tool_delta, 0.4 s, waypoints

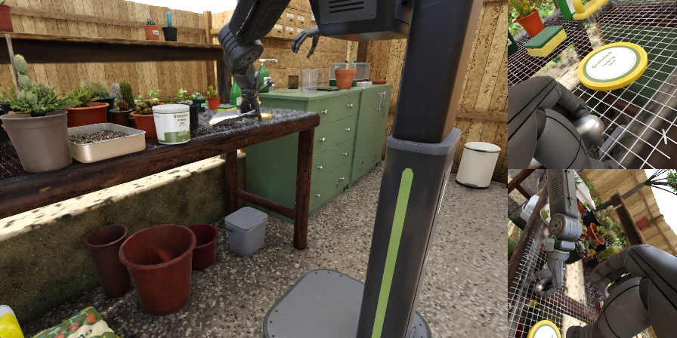R 202 -54 1224, -34 94 10, -84 -26 -47, 54, tips 13 12 105, 18 78 106, 3 79 105, -10 79 103, -23 78 90. L 11 199 1174, 33 93 15, 41 1 -91, 10, tips 12 -9 104, 17 -30 90, 5 -33 88, -8 -30 87, -19 -36 82. Camera 1018, 0 34 94, 100 1 0

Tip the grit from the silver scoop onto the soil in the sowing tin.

R500500500500500500499t500501500i500500500m500500500r500500500l500500500 L500500500500500500501t500500500i500499506m500497504r499494505l498497501
